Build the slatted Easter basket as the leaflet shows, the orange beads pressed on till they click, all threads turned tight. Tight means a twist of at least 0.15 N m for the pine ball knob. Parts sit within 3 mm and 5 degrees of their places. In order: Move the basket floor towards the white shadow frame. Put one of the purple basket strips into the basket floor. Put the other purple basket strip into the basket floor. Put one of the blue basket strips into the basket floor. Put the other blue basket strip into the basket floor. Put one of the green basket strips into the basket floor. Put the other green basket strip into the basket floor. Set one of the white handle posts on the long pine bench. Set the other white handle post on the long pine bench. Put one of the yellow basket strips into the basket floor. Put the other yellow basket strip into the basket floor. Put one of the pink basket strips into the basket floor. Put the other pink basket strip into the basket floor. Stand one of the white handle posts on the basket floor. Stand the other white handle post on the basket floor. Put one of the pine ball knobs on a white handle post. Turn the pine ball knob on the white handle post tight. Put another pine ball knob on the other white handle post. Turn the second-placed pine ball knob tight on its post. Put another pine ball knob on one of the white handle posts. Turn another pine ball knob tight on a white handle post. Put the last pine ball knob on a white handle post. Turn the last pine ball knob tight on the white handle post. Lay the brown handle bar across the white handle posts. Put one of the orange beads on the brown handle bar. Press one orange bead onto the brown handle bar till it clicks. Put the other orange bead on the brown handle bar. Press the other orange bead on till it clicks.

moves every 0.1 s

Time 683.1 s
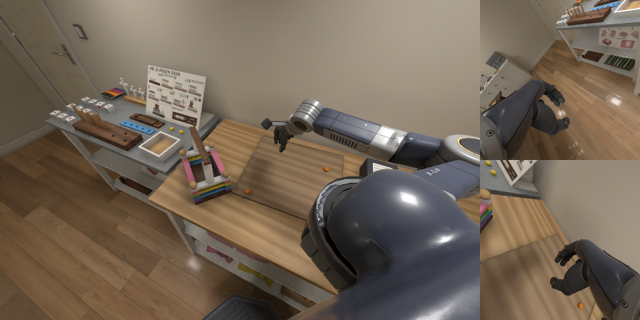C546 R542617381501600502499498600032t515524624i524571626m507571625r490540566l478539559e602562303 L365601243500600500570500428032t515477624i523430625m507430625r490460566l478461559e401606173 E466546

R559515505500542500500e503508493
R559515505499543500500e501508498
R559515505499543500500e498508503
R559516504499542500500e496511506
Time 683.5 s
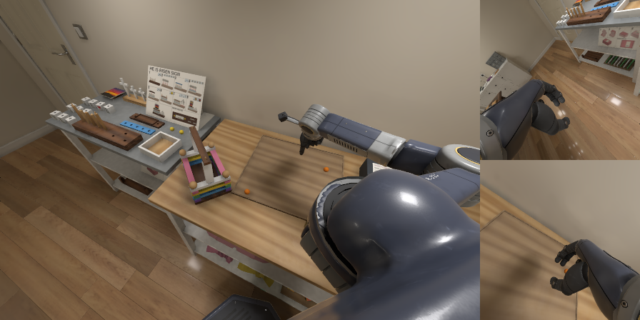C546 R568624383501600500559499581032t515524624i524571626m507571625r490540566l478539560e603566301 L365601243500600500570500428032t515477624i523430625m507430625r490460566l478461559e401606173 E466546

R558515505500542500500e495510508
R558516505500542500500e492510513
R555518504499540500500e490511515
R548520503499535500500e489513515
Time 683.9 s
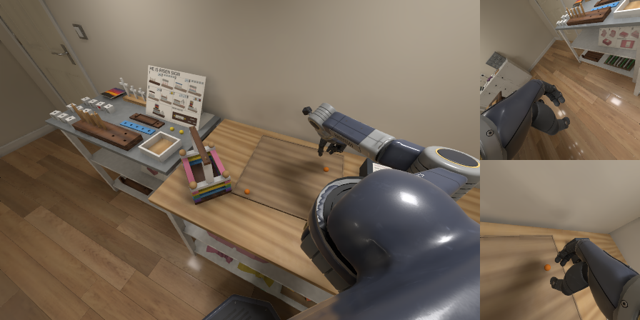C546 R593632385500600500595500532032t515524624i524571626m507571625r490540566l478539560e600570305 L365601243500600500570500428032t515477624i523430625m507430625r490460566l478461559e400606173 E466546

R535526502500526500500e489516513
R520532501500516500500e489517512
R508533500500507500500e491516508
R502530499e494514503
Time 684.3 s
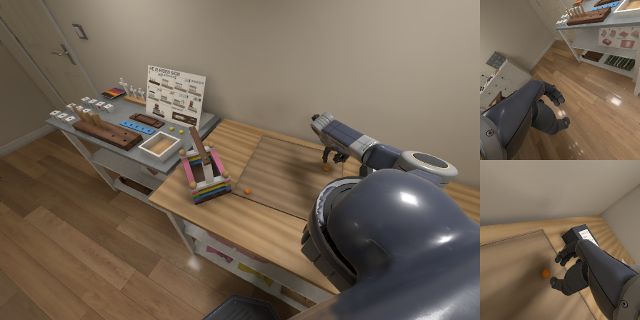C547 R601646386500600500599500512032t515524624i524571626m507571625r490540566l478539560e596577309 L365601243500600500570500428032t515477624i523430625m507430625r490460566l478461559e400606173 E466546

R500522498
R500512499
R500505499
hold
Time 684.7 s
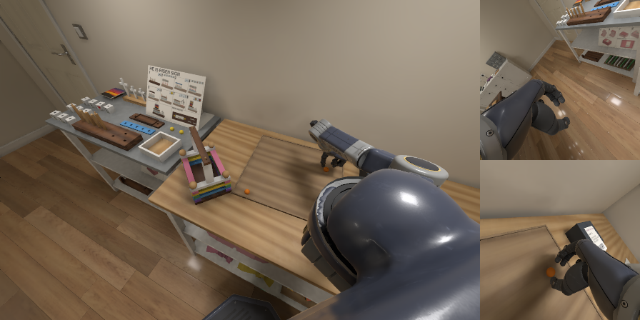C547 R601651386500600500599500512032t515524624i524571626m507571625r490540566l478539560e595580309 L365601243500600500570500428032t515477624i523430625m507430625r490460566l478461559e401606173 E466546

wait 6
R499499499
hold
hold
hold
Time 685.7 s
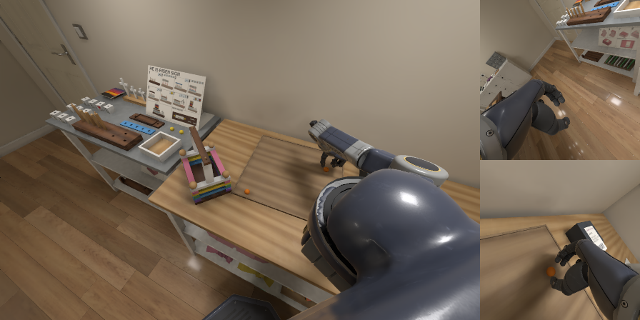C547 R600651386500600500599500512032t515524624i524571626m507571625r490540566l478539560e595580309 L365601243500600500570500428032t515477624i523430625m507430625r490460566l478461559e401606173 E466546

R500504499500501500500
R500508499
R500511500
R501512500500501500500
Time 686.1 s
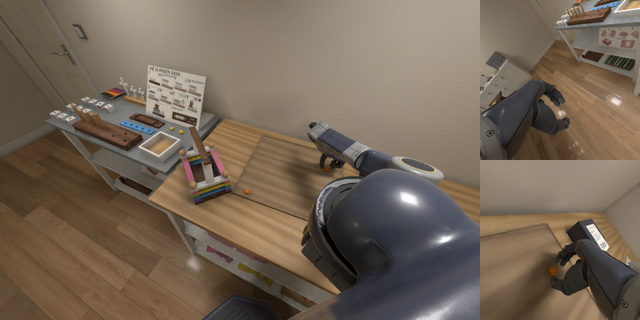C547 R600654386500600499599500511032t515524624i524571626m507571625r490540566l478539560e594582310 L365601243500600500570500428032t515477624i523430625m507430625r490460566l478461559e401606173 E466546

R501511499
R500508499
R500506499
R500504499
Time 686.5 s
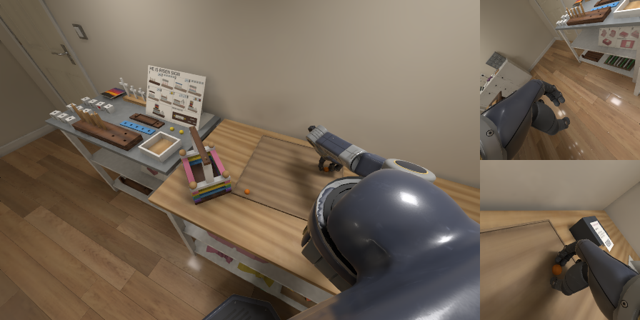C547 R601658386500600499599500510032t515524624i524571626m507571625r490540566l478539560e593584310 L365601243500600500570500428032t515477624i523430625m507430625r490460566l478461559e401606173 E466546

hold
hold
hold
Rt500505500i500494500m500495500
hold
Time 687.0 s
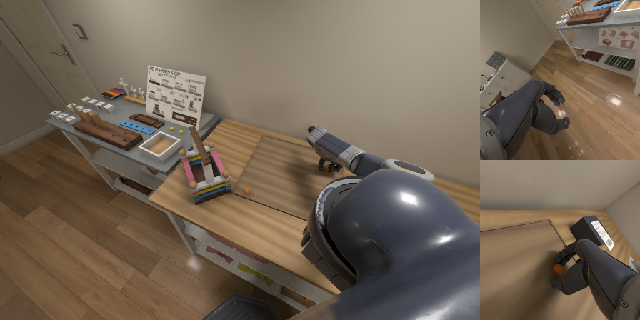C547 R601659386500600499599500510030t515525624i524570626m507570625r490540566l478539560e593585310 L365601243500600500570500428032t515477624i523430625m507430625r490460566l478461559e401606173 E466546

Ri500493499m500495500
Rt500504500i500493499m500495500
Rt500504500i500494500m500495500
Rt499501500m500495500
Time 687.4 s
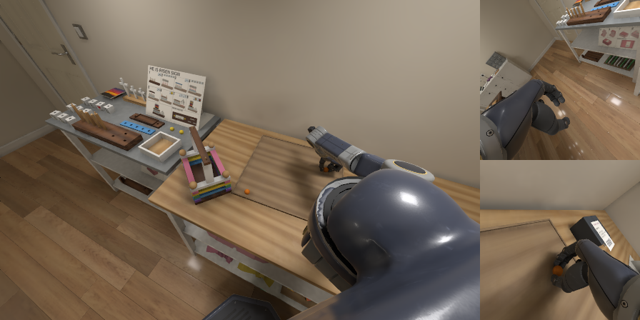C547 R601659386500600499599500510019t515529625i524561625m507563625r490540566l478539560e593585310 L365601243500600500570500428032t515477624i523430625m507430625r490460566l478461559e401606173 E466546

Rt500503499i499500499m499499499
Rt500507498i499499499m499498499r500500498l500500499
Rt501513497i499497499m499497498r500500497l501500497
Rt501511497i499496499m500495498
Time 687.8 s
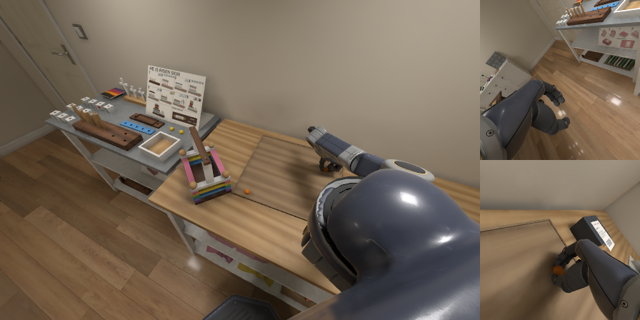C547 R601659386500600499599500510016t515531624i524562626m506563625r490540564l479539558e593585310 L365601243500600500570500428032t515477624i523430625m507430625r490460566l478461559e401606173 E466546

R500496499t501510497i499494498m500494498r500500497l501501497
R498491498500498500500i499493498m500493498r500500497l501501497
R490485496500494500500e507490496
R479478493500488500500r500500497l500500498
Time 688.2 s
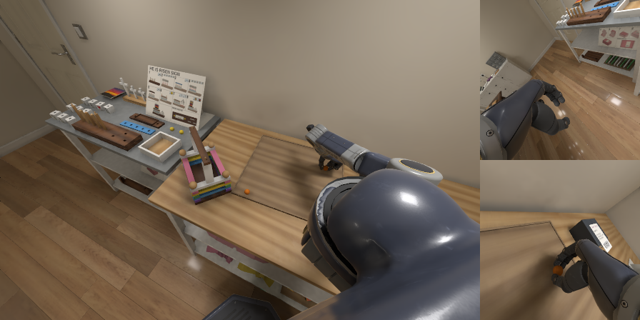C547 R597654385500600499599500517016t515531624i524560625m506562625r490540561l479540554e594582309 L365601243500600500570500428032t515477624i523430625m507430625r490460566l478461559e400606173 E466546

R466475490500480500500
R455474487500474500500t500511497i499495498r500501497l500500498e514485485
R449475485500470500500e512485487
R447476485500469500500e509485491
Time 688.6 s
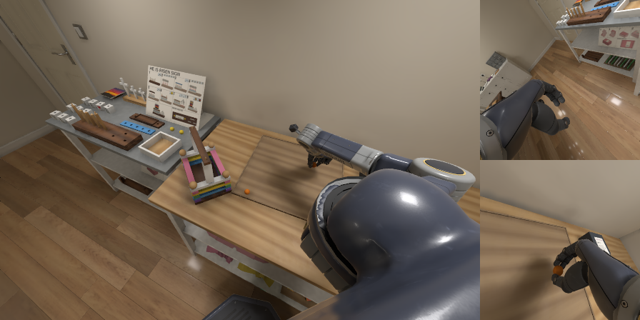C546 R577643380501600500584499555016t515531624i524560625m506562625r490541558l479540552e600576304 L365601243500600500570500428032t515477624i523430625m507430625r490460566l478461559e401606173 E466546

R447476485500469500500r500501498l500501499e507484494
R447476485500469501500e505485496
R446476485499469501500e504484499
R447475485499469501500r499502499l500501499e500486503
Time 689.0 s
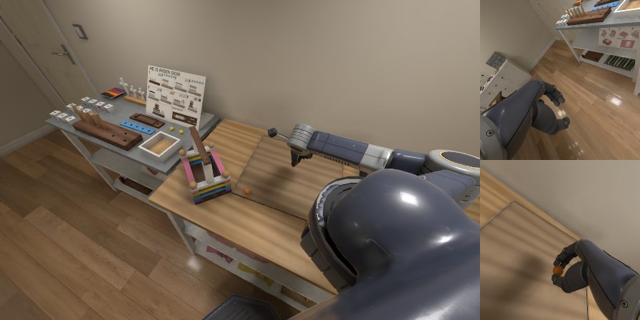C546 R554632374501600500549500587016t515531624i524560625m506562625r490541556l478541551e602569302 L365601243500600500570500428032t515477624i523430625m507430625r490460566l478461559e400606173 E466546

R447475485500469500500e500484505
R447476485500469501500e497485508
R447476485500468501500e495485510
R447475485500468501500e492484514
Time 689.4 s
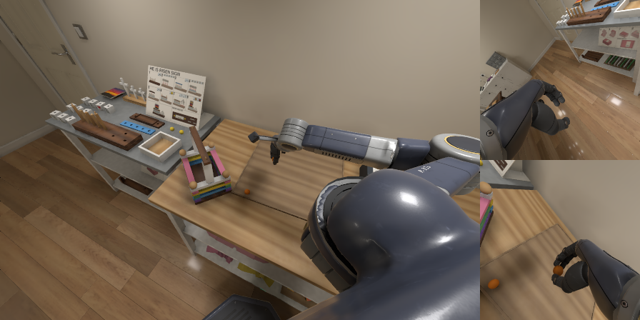C546 R530622367501600500503500600016t515531624i524560625m506562625r490543556l478542551e601562306 L365601243500600500570500428032t515477624i523430625m507430625r490460566l478461559e401606173 E466546

R447475485500469500500
R447475486500469500500
R447476485499469501500e483487521
R447476485499469501500e482487522
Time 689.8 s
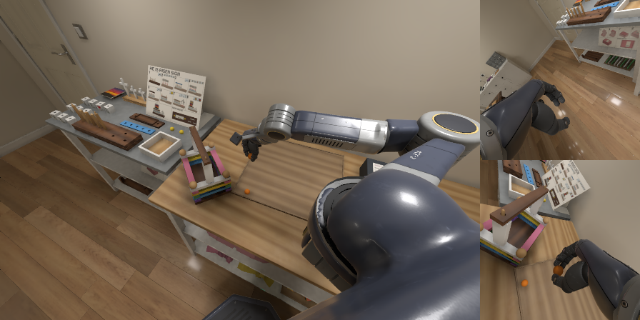C546 R506611361501600500457500590016t515531624i524560625m506562625r490543556l478542551e595556314 L365601243500600500570500428032t515477624i523430625m507430625r490460566l478461559e401606173 E466546

R447475486500469501500e478491524
R448475486500469501500e475495525
R449477485500470501500e470497526
R451478486500471501500e468497525
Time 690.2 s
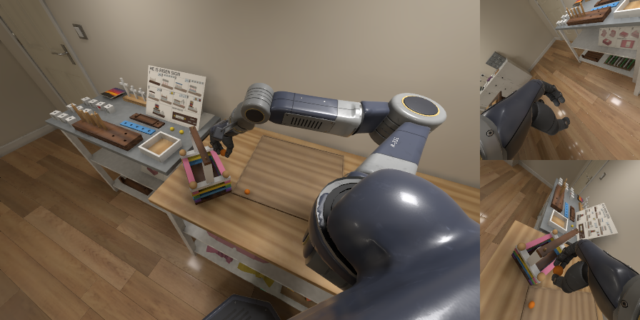C546 R483601355500600500421500561016t515531624i524560625m506562625r490543556l478542551e584553325 L365601243500600500570500428032t515477624i523430625m507430625r490460566l478461559e401606173 E466546

R459483488500475501500
R471492491500482501500
R484500494500490500500
R495504498
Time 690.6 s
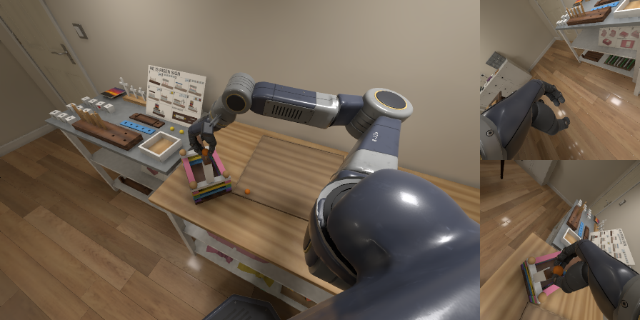C547 R472598351501600500409500541016t515531624i524560625m506562625r490543556l478542551e574554332 L365601243500600500570500428032t515477624i523430625m507430625r490460566l478461559e401606173 E466546

R500504499
R501502499500500501500
hold
hold
hold
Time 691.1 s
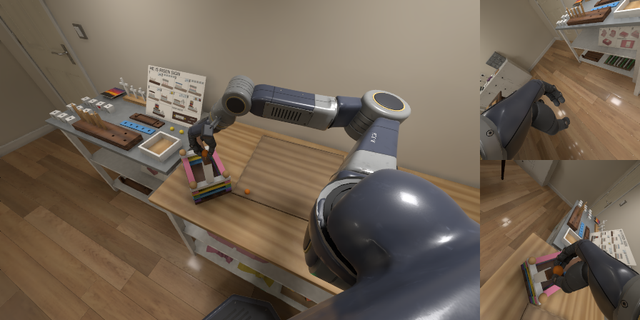C547 R472599352500600500409500541016t515531624i524560625m506562625r490543556l478542551e574555332 L365601243500600500570500428032t515477624i523430625m507430625r490460566l478461559e401606173 E466546

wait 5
R502500500
hold
hold
hold
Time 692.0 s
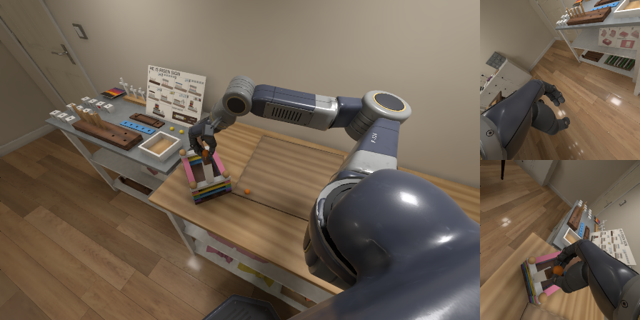C547 R472599352500600500409500541016t515531624i524560625m506562625r490543556l478542551e574555332 L365601243500600500570500428032t515477624i523430625m507430625r490460566l478461559e401606173 E466546

R500501500
R500503500
R500505500
R500506500
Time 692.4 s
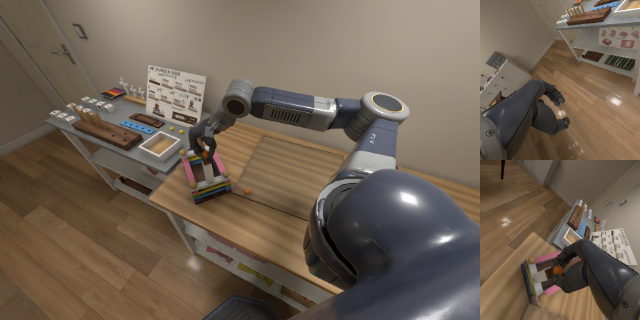C547 R471601352500600500409500541016t515531624i524560625m506562625r490543556l478542551e574556332 L365601243500600500570500428032t515477624i523430625m507430625r490460566l478461559e401606173 E466546

R500507499
R500506499
R501505499t501510498m500493497
R501504499
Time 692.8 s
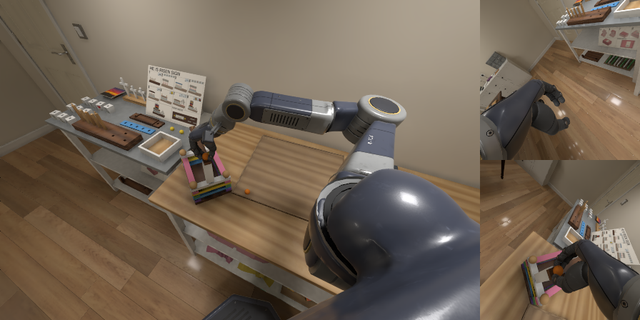C547 R471604352500600500409500541016t515531624i524560625m506562625r490543556l478542551e573557333 L365601243500600500570500428032t515477624i523430625m507430625r490460566l478461559e401606173 E466546

hold
hold
hold
Rt500505499i500498500m500497499
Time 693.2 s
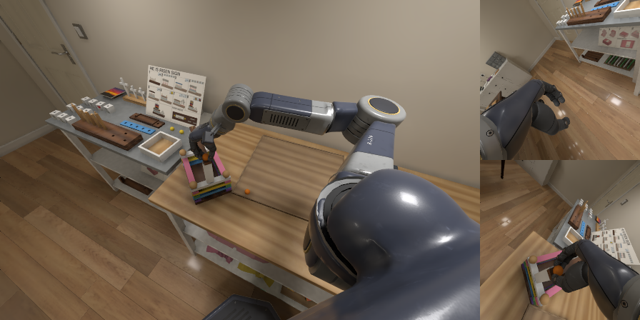C547 R471604352500600500409500541016t515530624i524560625m506562625r490543556l478542551e573558333 L365601243500600500570500428032t515477624i523430625m507430625r490460566l478461559e401606173 E466546

Rt500499500i500499500m500499500
Rt500498500i500501500m500501500
Rt500497500i500503500m500503500
Rt500497500i500504500m500504500
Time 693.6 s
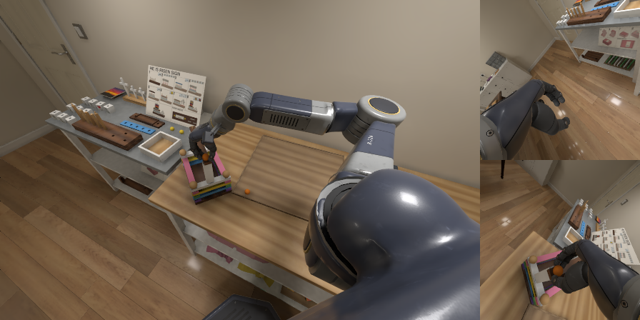C547 R471604352500600500409500541021t515528624i524563625m506565625r490543556l478542551e573558333 L365601243500600500570500428032t515477624i523430625m507430625r490460566l478461559e401606173 E466546

Rt500497500i500506500m500505500r500499502l500499501
Rr501497503l501497503
Rr500499505l500499504
Rr500499503l501499503
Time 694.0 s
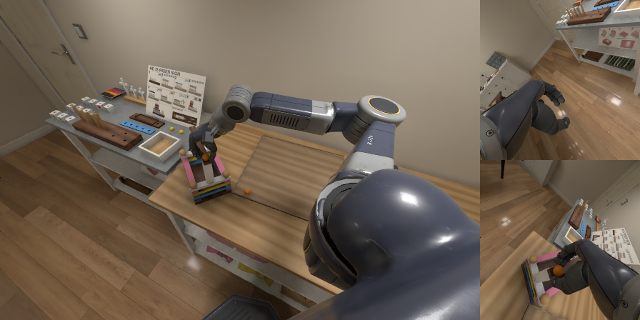C547 R471604352500600500409500541028t515526624i524568625m506569625r490541560l478540554e573558333 L365601243500600500570500428032t515477624i523430625m507430625r490460566l478461559e401606173 E466546

Ri500501500r500501505l501500506
Rr500499505
R501499499r500499505
R501498499r500500502
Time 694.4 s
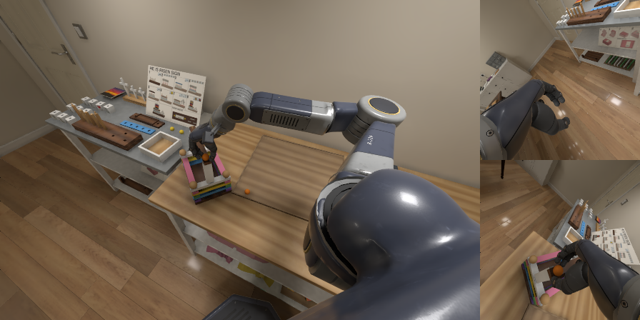C547 R471604352500600500409500541028t515525624i524568625m506569625r490540565l479539559e573558333 L365601243500600500570500428032t515477624i523430625m507430625r490460566l478461559e401606173 E466546

R501495499r500500501
R501492499e499492500
R501490499
R502490499
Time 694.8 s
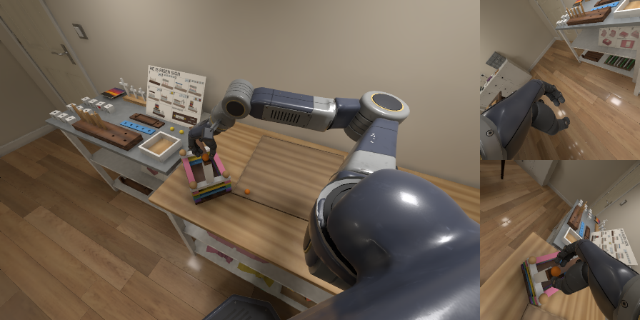C547 R471601352500600500409500541029t515525624i524568625m506569625r490540566l479539559e573555333 L365601243500600500570500428032t515477624i523430625m507430625r490460566l478461559e401606173 E466546

R502491499
R501494499
hold
hold
hold
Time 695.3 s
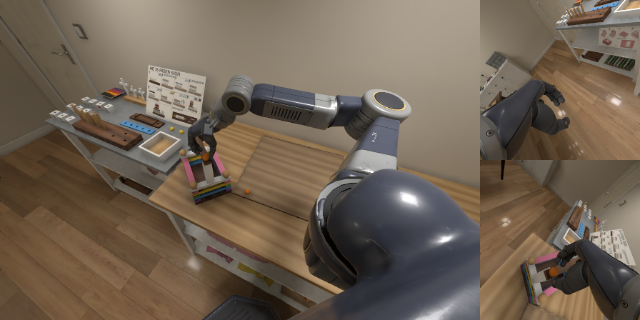C547 R471599352500600500409500541029t515525624i524568625m506569625r490540566l479539559e573554332 L365601243500600500570500428032t515477624i523430625m507430625r490460566l478461559e401606173 E466546

Rt500505500i500495500m500495500
hold
Rt500505500i500495500m500495500
Rt500505500i500495500m500495500
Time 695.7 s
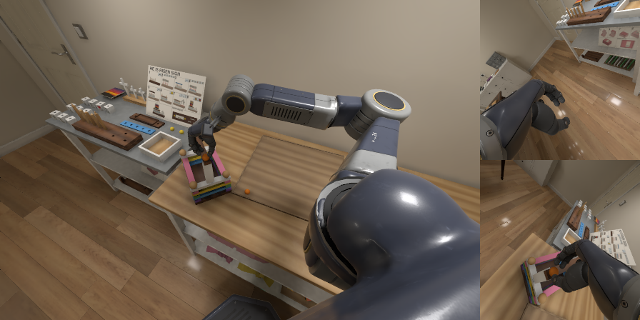C547 R471599352500600500409500541018t515530624i524563625m506564625r490540566l479539559e573554332 L365601243500600500570500428032t515477624i523430625m507430625r490460566l478461559e401606173 E466546

Ri500495500m500495500
Rt500504500i500495500m500495500
Rt500505500i500495500m500495500
Rt500505500i500495500m500495500
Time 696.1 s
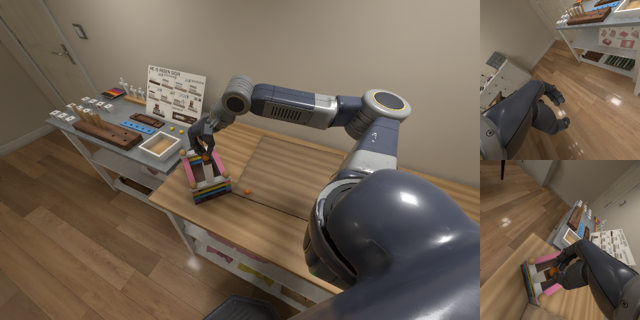C547 R471599352500600500409500541006t515536625i524557626m506557626r490540566l479539559e573554332 L365601243500600500570500428032t515477624i523430625m507430625r490460566l478461559e401606173 E466546

Rt500505500i500495500m500494500
Rt500505500i500494500m500494500
R501500499t500505500
R501502500t501506498i499496498m500497498
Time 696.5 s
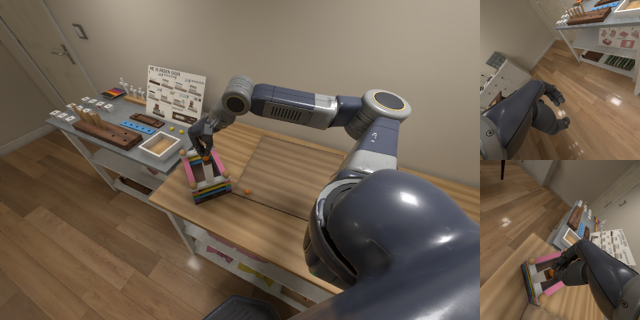C547 R471599352500600500409500541000t515541625i524551626m506551626r490540566l479539559e573554332 L365601243500600500570500428032t515477624i523430625m507430625r490460566l478461559e401606173 E466546

R501504500t502517493i497491496m500492495r500500498l500500498
R501506499t502521491i497490496m499490495r500500497
R502507499t501511496i498495498m500495498r500500497l501500497
R502510498r500500497
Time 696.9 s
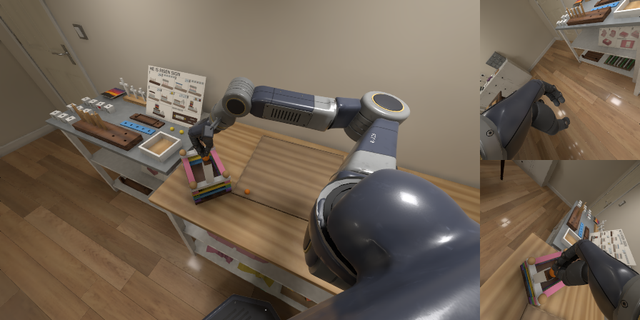C546 R471600352499600501409499541000t515543624i523550625m506548623r490540563l479539557e573555333 L365601243500600500570500428032t515477624i523430625m507430625r490460566l478461559e401606174 E466546

R502511499499500499500t501506498i499497499m501499500r500500497l500500498
R501512499r500501498
Rr500501500
R502512498l500500501
Rr500500501
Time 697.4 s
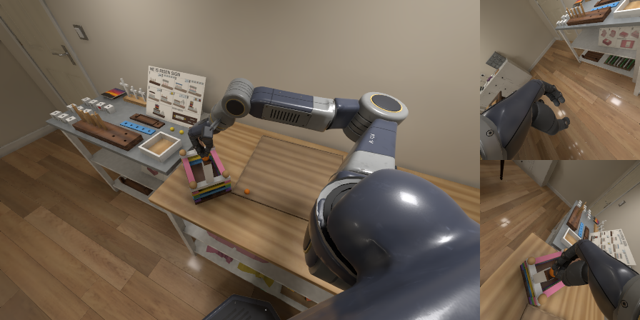C546 R471600353499600501409499541000t515542624i524550625m506548623r490541562l478540556e573556333 L365601243500600500570500428032t515477624i523430625m507430625r490460566l478461559e400606174 E466546

Rr500500501
hold
Rt500505498i499498499m500501501r500500501
R502510499t500496500i501506500m500509502r500500502l501500502
R502508499t500486500i501514501m501517502r500499503l500500502
R502506499t500483501i500513500m501518503r500499503
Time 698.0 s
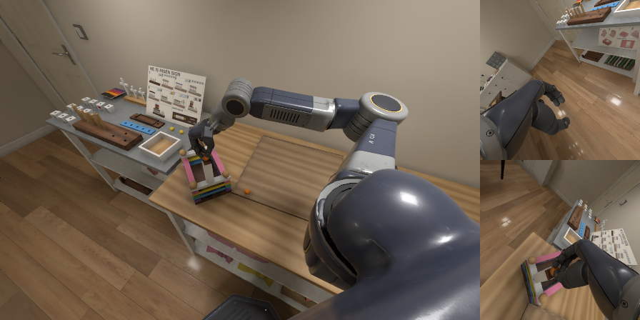C546 R471601352500600500409500541005t515536624i524559626m506551620r490540564l479539558e573556333 L365601243500600500570500428032t515477624i523430625m507430625r490460566l478461559e401606174 E466546

R501501499t499483501i499513500m500520505r500500502l500500502
R500497499t500492501m500523507
R500498498t500498500i500504500m500521505
Rm500504501
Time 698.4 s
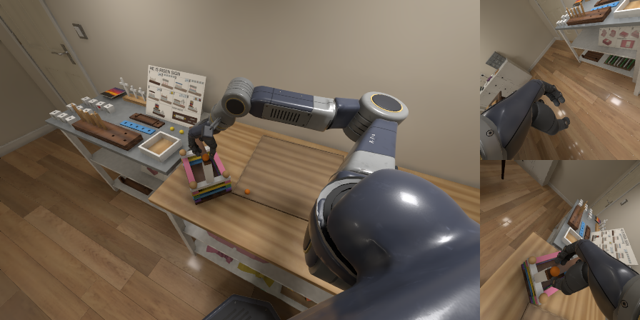C547 R472600352500600500409500541033t515524625i524568625m506575626r490540566l479539560e573556332 L365601243500600500570500428032t515477624i523430625m507430625r490460566l478461559e401606173 E466546

R501501499m500496500
R501504500m500493499
R501505500
R501505499e500500500
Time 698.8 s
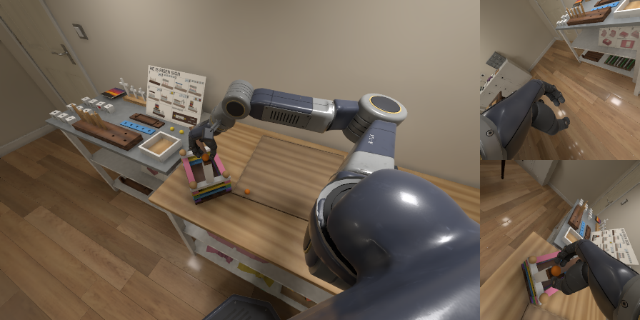C547 R471602352500600500409500541029t515525624i524568625m506569625r490540566l479539560e573557333 L365601243500600500570500428032t515477624i523430625m507430625r490460566l478461559e401606173 E466546

R501505499e499498500
R501504499e501502500
Re501502500
hold
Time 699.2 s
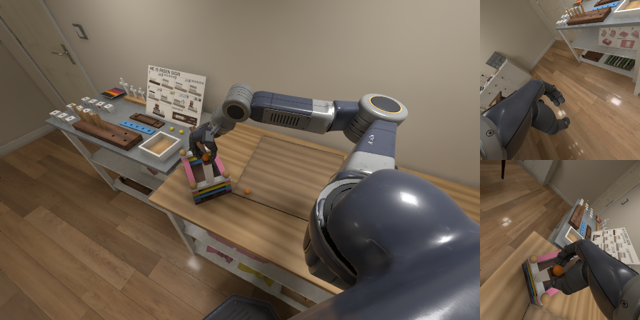C547 R472604352500600500409500541029t515525624i524568625m506569625r490540566l479539560e574557333 L365601243500600500570500428032t515477624i523430625m507430625r490460566l478461559e401606173 E466546

hold
hold
Rt500505500i500495500m500495500
hold
Rt500505500i500495500m500495500
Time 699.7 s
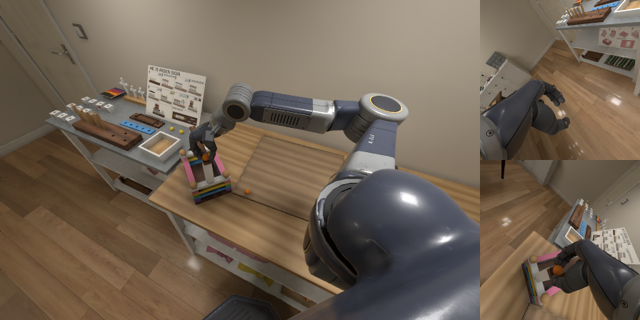C547 R472603352500600500409500541021t515529624i524564626m506566626r490540566l479539560e574556332 L365601243500600500570500428032t515477624i523430625m507430625r490460566l478461559e401606173 E466546

Rt500504500i500494500m500500499
Rt500504500i500499500m500501500
Rt500502500
Rt500504499i499497499m500497500r500500499l500500499
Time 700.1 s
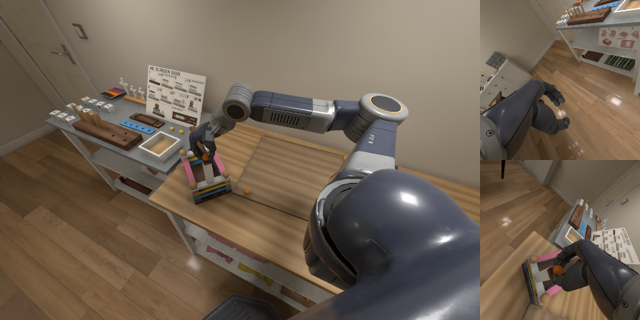C547 R472603352500600500409500541019t515531625i524564626m506567626r490540566l479539560e574556332 L365601243500600500570500428032t515477624i523430625m507430625r490460566l478461559e401606173 E466546

R501500500t500503499i499495499m500496499r500500497l500500498
Rt500503499i499494499m500495499l501500497
R501498499r500500497
R501497499t500504499i499496499m500497499r500500498l500500498
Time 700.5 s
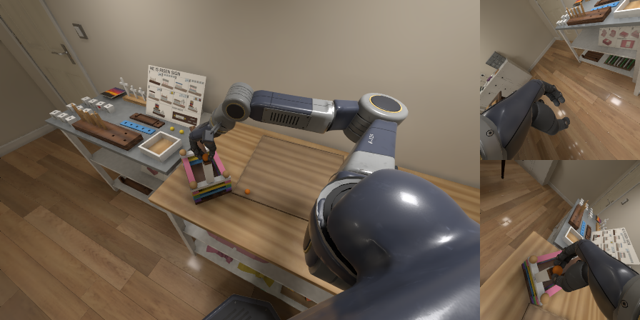C547 R472603352500600500409500541017t515531624i524562626m506565626r490540563l479539557e574556333 L365601243500600500570500428032t515477624i523430625m507430625r490460566l478461559e401606173 E466546

R501496499r500501498l500501498
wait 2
R501499499
Ri500497499
hold
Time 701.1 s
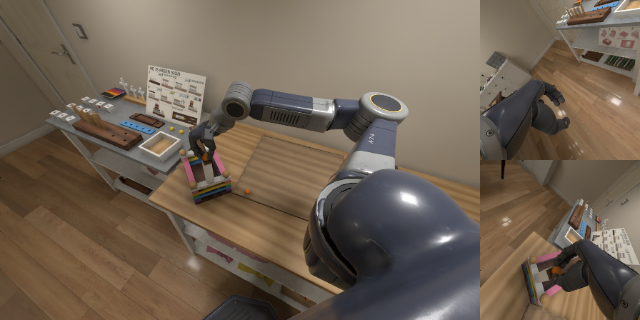C547 R471602352500600500409500541016t515532624i524561626m506564625r491541561l479540555e573556333 L365601243500600500570500428032t515477624i523430625m507430625r490460566l478461559e401606173 E466546

hold
Rt500501500i500499500m500499500
Rt500499500i500501500m500500501
Rt500498500i500502500m500502500
Rt500497500i499503500m500503500
Rt500496500i499504500m500504499
Rt500493500i500508500m500507500r500500501l500500501
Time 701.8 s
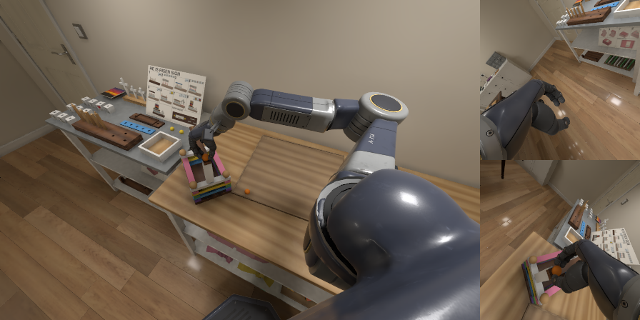C547 R471602352500600500409500541021t515529624i523564626m506567625r491541561l479540555e573556333 L365601243500600500570500428032t515477624i523430625m507430625r490460566l478461559e401606173 E466546

Rm500504500r500500502l500500502
Rr500499503
Rr500499503l500500502
hold
Rr499500502
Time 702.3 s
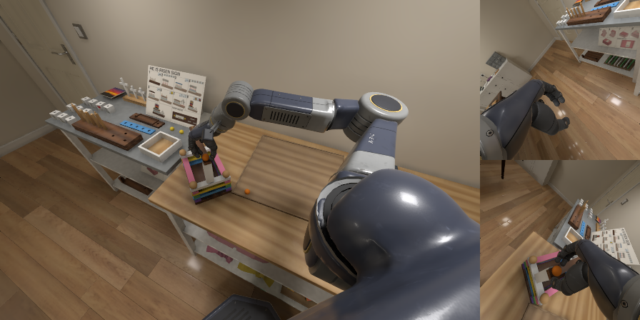C547 R471602352500600500409500541032t515524624i524571626m506571625r490540565l478540558e573556333 L365601243500600500570500428032t515477624i523430625m507430625r490460566l478461559e401606173 E466546

Rl500499501
R501496500
R503491499500499500500
R509484500500498500500l501499501
R519476501500496500500
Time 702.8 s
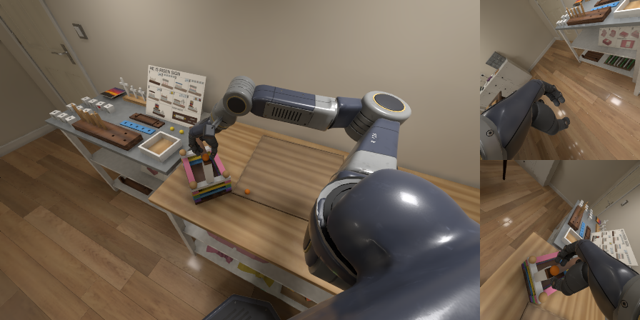C547 R473599352500600500408500539032t515524624i524571626m506571625r490540566l478539559e575555332 L365601243500600500570500428032t515477624i523430625m507430625r490460566l478461559e401606173 E466546

R532475501500494500500
R545481502500491500500e531506478
R550493502500490500500e533512474
R548507502500490500500e527519475
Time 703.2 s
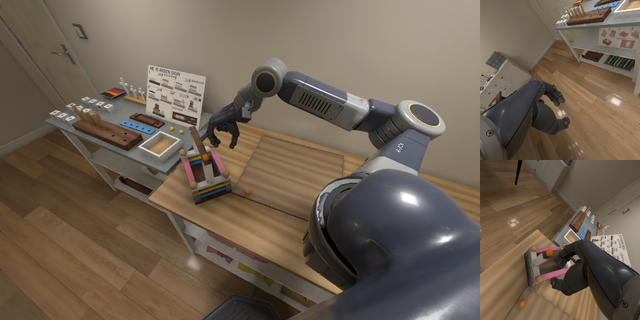C546 R490591353500600500404500528032t515524624i524571626m506571625r490540566l479539560e587557323 L365601243500600500570500428032t515477624i523430625m507430625r490460566l478461559e401606173 E466546

R538524502500492500500e521527478
R525540502500495500500e513530483
R515550501499497499500e509530486
R510554500500498499500e504531488
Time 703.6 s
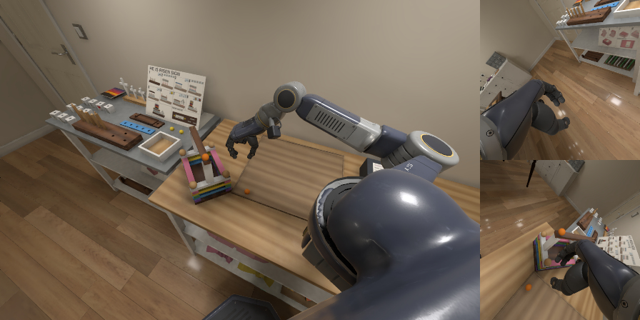C546 R502607354500600500402500519032t515524624i524571626m506571625r490540566l479539560e594570314 L365601243500600500570500428032t515477624i523430625m507430625r490460566l478461559e400606173 E466546

R508556499500498500500e503530487
R508556499500498500500
R508555500
R507554500501499500500e498527488
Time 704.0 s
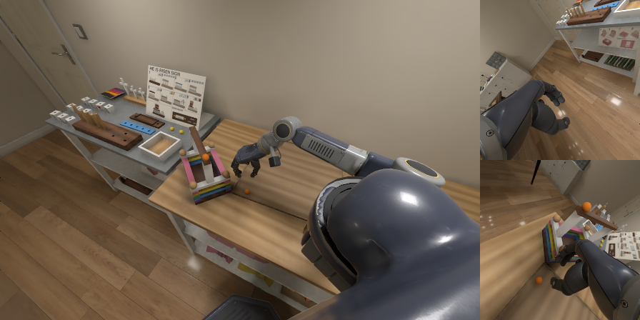C546 R506632354500600499401500517032t515524624i524571626m506571625r490540566l479539560e594584308 L365601243500600500570500428032t515477624i523430625m507430625r490460566l478461559e401606173 E466546

R506547499
R505536499500499500500
R503524499
R502514499
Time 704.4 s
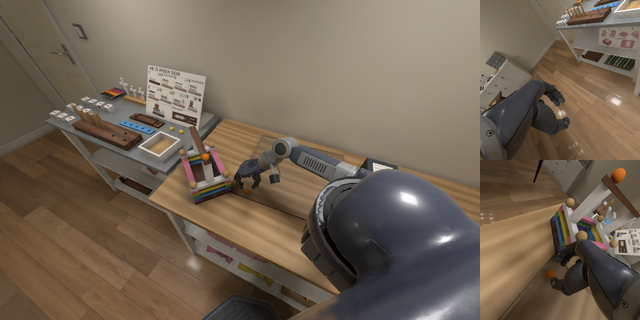C547 R507649354500600499401500515032t515524624i524571626m506571625r490540566l479539560e593592305 L365601243500600500570500428032t515477624i523430625m507430625r490460566l478461559e400606173 E466546

R501505499
R500501500
hold
hold
